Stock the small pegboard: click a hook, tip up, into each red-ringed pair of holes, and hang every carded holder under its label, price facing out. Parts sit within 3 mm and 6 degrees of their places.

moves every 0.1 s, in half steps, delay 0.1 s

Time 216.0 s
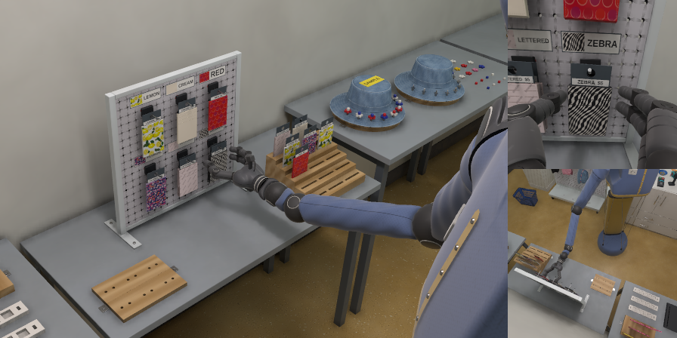C534 R487788697432501573573502568088t500444677i515554678m485554678e631753572

R521494476
R539494460
R554492448e565504482
R570492451e576500481
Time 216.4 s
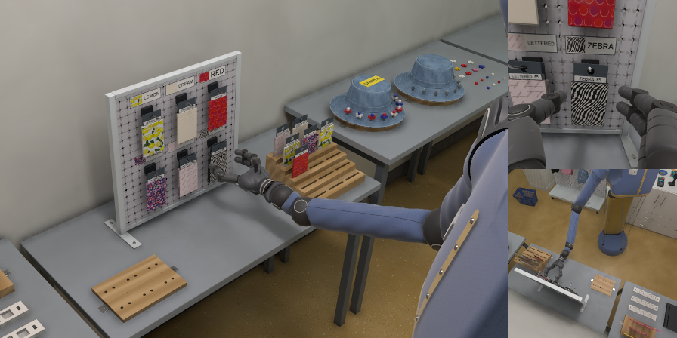C534 R493788691432501573573502568088t500444677i515554678m485554678e637754569

R583494463500500503500i500499500m500499500e579498481
R593498476498500506500t500504500i500497500m500497500e580492482
R601500488498500506500t500502500i500499500m500498500e582486483
R606500492498500506500t500503500i500497500m500497500e582484483
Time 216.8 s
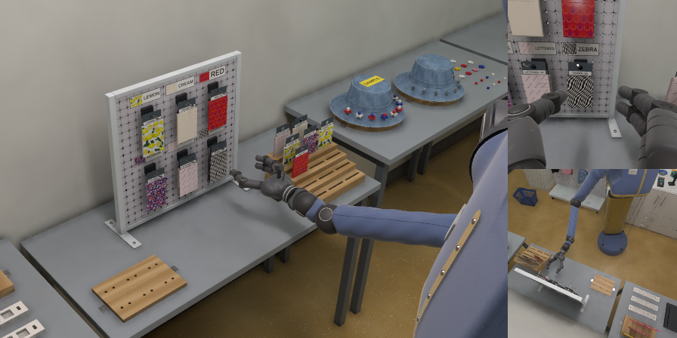C534 R515787684432501573573505568084t500446677i515553678m485553678e662752564

R606502495496500505500t500499500i500500501m500500501e579482484
R607502500496500505500t500499500i500501500e574480484
R606502508498500506500i500501500m500501500e567478487
R601508521498502506500e553478494
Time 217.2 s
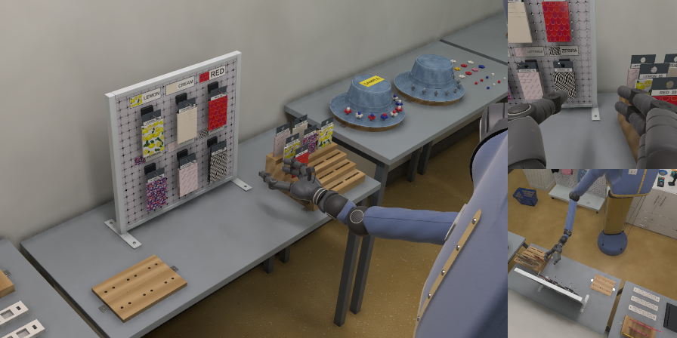C534 R538789685432501573573510568085t500445677i515553678m485553679e680747561

R595512535
R581514549
R571516556
R556514549500500500500
